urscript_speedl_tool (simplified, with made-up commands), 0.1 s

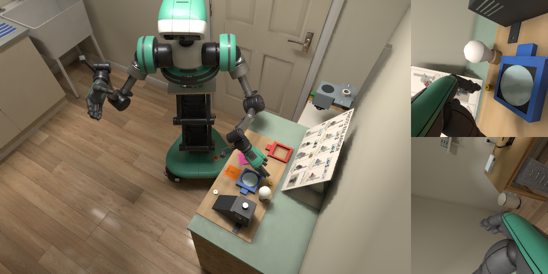R -439 748 720, 63 -16 -76, -65 43 -63, 96, tips 15 -12 123, 21 106 124, 4 106 125, -13 107 122, -28 104 102. L 212 1134 645, 42 88 23, -47 0 88, 96, tips 15 12 123, 23 -102 126, 6 -107 126, -10 -40 66, -21 -39 59. Base. Camera 2064, -3 81 59, 100 4 0

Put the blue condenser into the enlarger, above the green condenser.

right: speedl(in_tool([0.000, 0.000, 0.000, 0.00, 0.00, 0.00]), a=5)
right: rq_move(0)
right: set_thumb([0.000, 0.000, 0.000])
right: set_index([0.000, 0.000, 0.000])
right: set_middle([0.000, 0.000, 0.000])
right: set_ring([0.000, 0.000, 0.000])
right: set_little([0.000, 0.000, 0.000])
left: speedl(in_tool([0.067, -0.013, -0.018, -0.39, -0.03, -0.62]), a=5)
left: rq_move(0)
left: set_thumb([0.000, 0.000, 0.000])
left: set_index([0.000, 0.000, 0.000])
left: set_middle([0.000, 0.000, 0.000])
left: set_ring([0.000, 0.000, 0.000])
left: set_little([0.000, 0.000, 0.000])
set_base([0.000, 0.000, 0.00])
